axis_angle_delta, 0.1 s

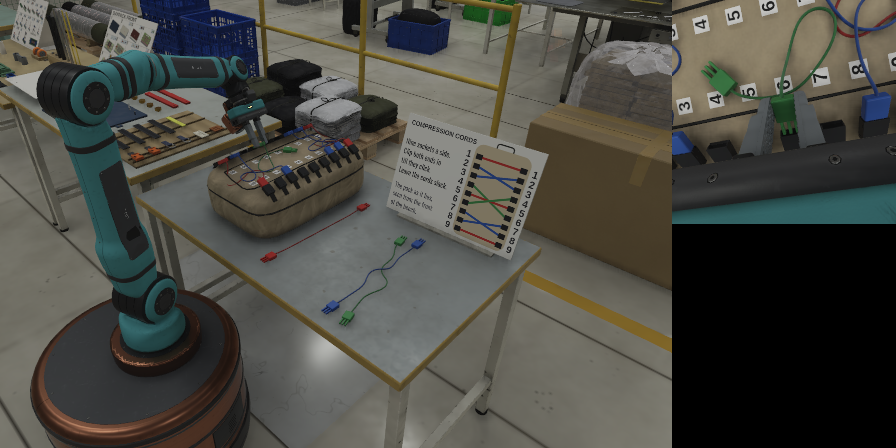R 488 219 192, 20 -48 -85, -92 -39 1, 22. Camera 107 -1217 884, 34 76 -56, 91 -41 0

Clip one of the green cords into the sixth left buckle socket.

position: -0.4 0.9 -0.7; rotation: 0.51 0.85 -0.07 0.2; gripper: 0.0
